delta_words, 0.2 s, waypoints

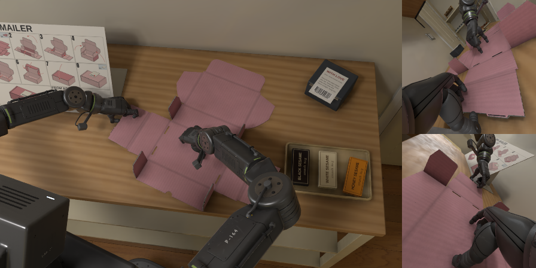R -99 1127 525, 0 100 1, -74 0 67, 48, tips 13 -2 103, 13 80 104, 5 37 62, -8 33 56, -18 32 50. L -318 1133 640, 22 98 3, -97 22 -14, 29, tips 12 -11 90, 13 -68 91, 5 -36 62, -8 -33 56, -17 -33 50. Base. Camera 1140, -6 89 45, 100 6 0

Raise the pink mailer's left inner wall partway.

R right 2 down 6 near 1 tipaway 0 open 1t500499500i499502500m500500500r500500499l500500501 L right 4 up 19 tipaway 1 tipright 7 close 1t501500499i499500500m500500500l500500500 B500500500
